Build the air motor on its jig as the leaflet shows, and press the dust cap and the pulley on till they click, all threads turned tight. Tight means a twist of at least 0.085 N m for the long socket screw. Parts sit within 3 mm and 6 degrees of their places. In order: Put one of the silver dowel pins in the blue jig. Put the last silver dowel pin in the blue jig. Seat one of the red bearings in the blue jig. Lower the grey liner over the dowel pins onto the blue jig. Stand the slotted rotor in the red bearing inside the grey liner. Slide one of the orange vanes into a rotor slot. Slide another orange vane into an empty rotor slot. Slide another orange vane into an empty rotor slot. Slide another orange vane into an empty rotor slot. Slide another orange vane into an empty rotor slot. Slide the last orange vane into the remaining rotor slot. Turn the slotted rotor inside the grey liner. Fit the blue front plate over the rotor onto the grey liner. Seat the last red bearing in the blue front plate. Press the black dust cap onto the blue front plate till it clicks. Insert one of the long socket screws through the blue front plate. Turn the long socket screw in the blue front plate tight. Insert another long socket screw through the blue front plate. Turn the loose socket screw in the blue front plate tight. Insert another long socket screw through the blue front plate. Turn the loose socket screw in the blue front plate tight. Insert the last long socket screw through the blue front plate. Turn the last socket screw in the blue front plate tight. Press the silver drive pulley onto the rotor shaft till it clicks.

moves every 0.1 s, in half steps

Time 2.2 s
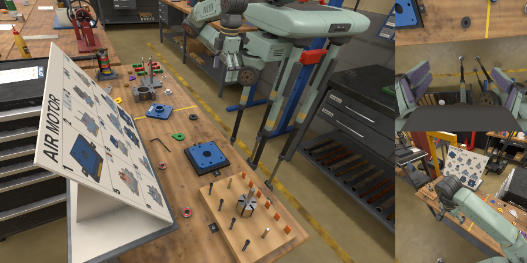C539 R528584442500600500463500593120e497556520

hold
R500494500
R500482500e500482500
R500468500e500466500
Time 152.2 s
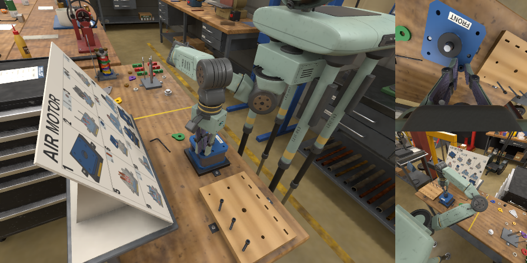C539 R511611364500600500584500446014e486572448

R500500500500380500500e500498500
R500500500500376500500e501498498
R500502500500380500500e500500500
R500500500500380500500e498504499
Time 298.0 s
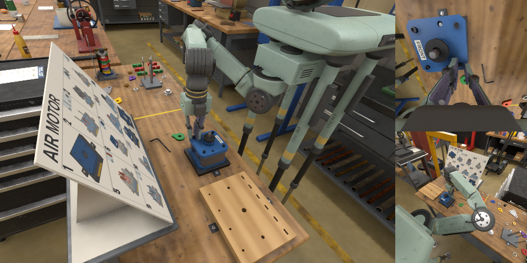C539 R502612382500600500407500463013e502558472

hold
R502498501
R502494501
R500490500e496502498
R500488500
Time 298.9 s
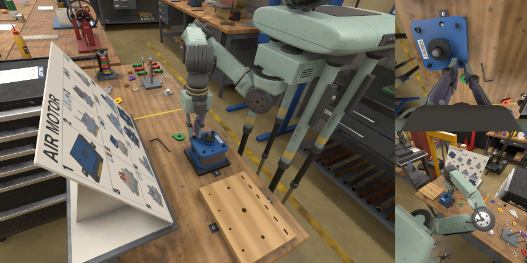C539 R502610382500600500407500463013e501558472

R496472512500498500500
R484472544500496500500
R473484576500494500500
R466498604500494500500e539548586
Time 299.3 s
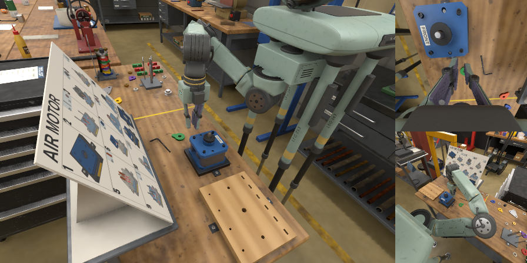C539 R499605390500600500408500461013e506559479

R463506609500492500500e543558586
R463510609502492501500e561538582
R462512611502492501500e575520576
R464510612502492501500e583508566
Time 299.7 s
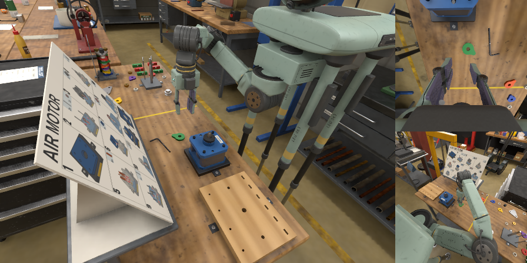C539 R491606413500600499410499456040e518568497

R461510613503492499500e582508559
R462510611503492499500e581500547
R461510613502492501500e578502541
R464510612502492501500e566508533
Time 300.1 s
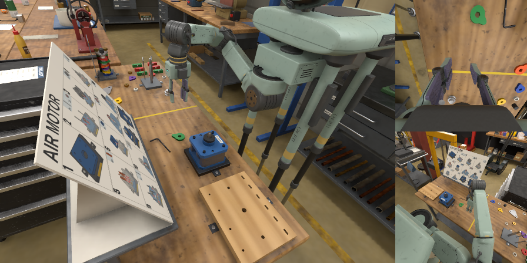C539 R484608437500600499413500451040e535570508

R461510613502492501500e564498524
R461510613502492501500e553500519
R462510611502494501500e541508517
R462510611502494501500e538494509
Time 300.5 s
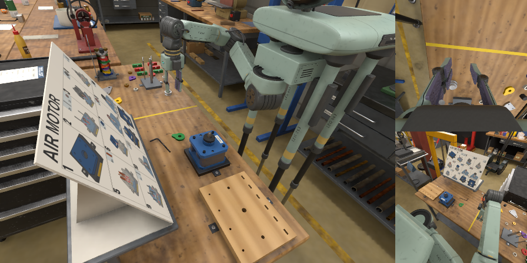C539 R476610460500600499416500446040e546571513

R461510613502492501500e529496506
R462510607502492501500e517508507
R464516599502492501500
R473530574
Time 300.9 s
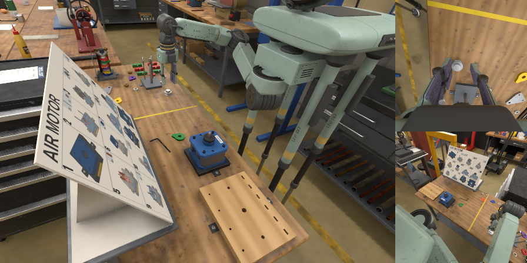C539 R468613483501600499419500441040e550573514

R486542540502498501500
R493540517
R496528503
R498514499
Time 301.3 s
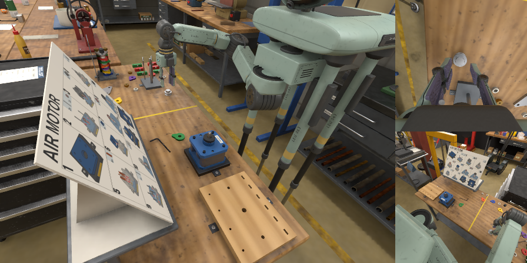C539 R466620488500600500420500440040e550577515

hold
hold
hold
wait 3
R502506501500496500500
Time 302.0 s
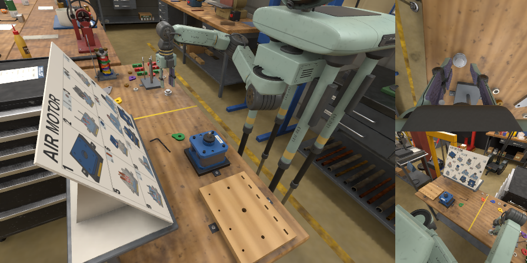C539 R466621488500600500420500440040e550577516

R504514502500490500500
R504524500500488500500
R504532500500488500500
R504530502500492500500
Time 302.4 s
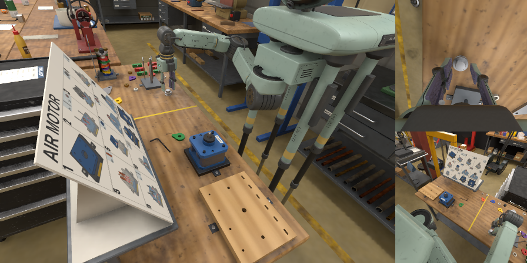C539 R467626488500600500425500434040e551580516

R502520501
R500510500
R500504500
hold
hold
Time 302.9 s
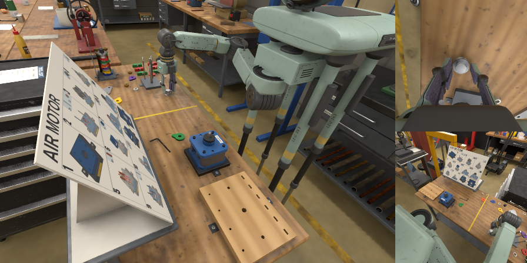C539 R467628488500600500425500434040e552581517

hold
R500500500500500500460
hold
hold
hold
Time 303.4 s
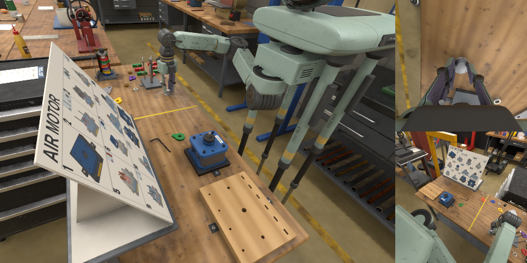C539 R467628488500600500425500434023e552581517

hold
hold
hold
hold
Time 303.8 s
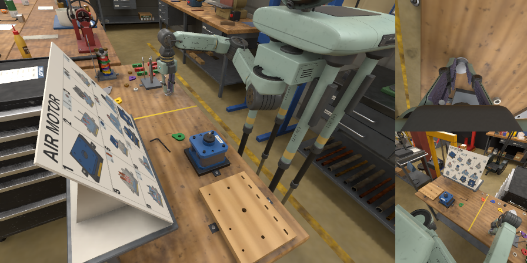C539 R467628488500600500425500434022e552581517

R500498500
R500486500
R500470500
R502452496
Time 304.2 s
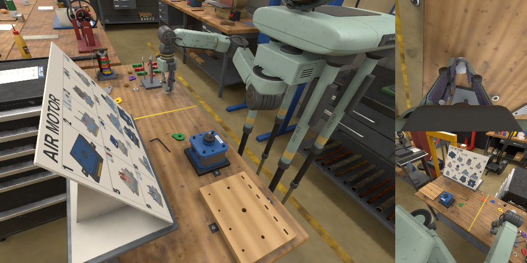C539 R467624488500600500425500434021e552580516

R506440485
R519444456
R534452423
R542464402
